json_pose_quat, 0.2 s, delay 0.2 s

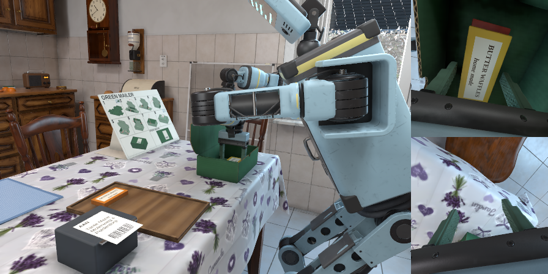R 423 -433 151, -1 -1 -100, -86 -52 1, 75. L 353 -105 36, 0 0 -100, 97 -24 0, 76. Base. Camera 246 968 394, 19 -95 -24, -98 -21 3
{"right": {"position": [0.423, -0.433, 0.151], "rotation": [0.008, 0.871, -0.491, -0.001], "gripper": 0.075}, "left": {"position": [0.353, -0.105, 0.036], "rotation": [0.002, 0.789, 0.615, 0.000], "gripper": 0.076}, "base": [0.000, 0.000, 0.000]}

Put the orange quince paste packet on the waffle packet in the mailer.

{"left": {"position": [0.353, -0.101, 0.064], "rotation": [0.002, 0.788, 0.615, 0.000]}}
